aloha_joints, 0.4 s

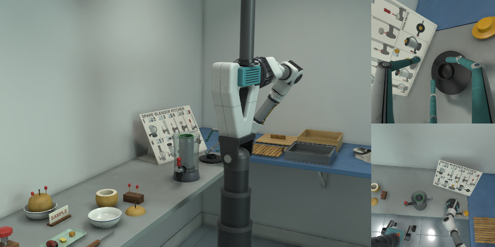R joints 58 90 -114 98 -42 -26 -39, 493 -588 74, 75 -20 -63, -61 16 -78, 79, tips 0 -46 199, 39 23 200, -40 23 200. Torso joints 465. Base. Camera -772 1390 716, 58 -79 -21, -81 -59 0
[1.006, 1.563, -1.996, 1.704, -0.726, -0.456, -0.678, 0.45, 0.000, -0.046, 0.199, 0.039, 0.023, 0.200, -0.040, 0.023, 0.200, 0.465, 0.000, 0.000, 0.000]

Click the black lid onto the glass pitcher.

[0.987, 1.531, -2.004, 1.663, -0.770, -0.467, -0.617, 0.45, 0.000, -0.046, 0.199, 0.040, 0.023, 0.200, -0.040, 0.023, 0.200, 0.465, 0.000, 0.000, 0.000]
